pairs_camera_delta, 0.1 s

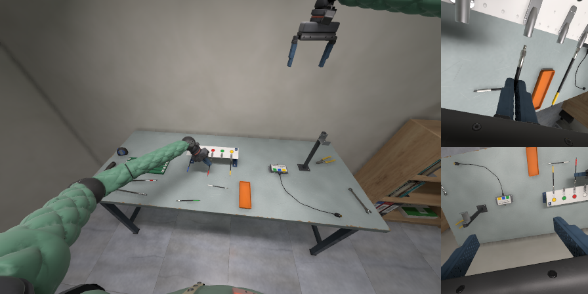R 328 -322 565, 0 74 67, -100 -3 3, 110. L -76 114 998, 57 65 50, 81 -37 -45, 5. Camera 880, 0 -74 -67

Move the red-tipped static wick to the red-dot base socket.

R: position x=+0 y=+0 z=+1 rotation rx=-0.1 ry=+0.0 rz=+0.0 | L: position x=+1 y=-2 z=+3 grip=-5
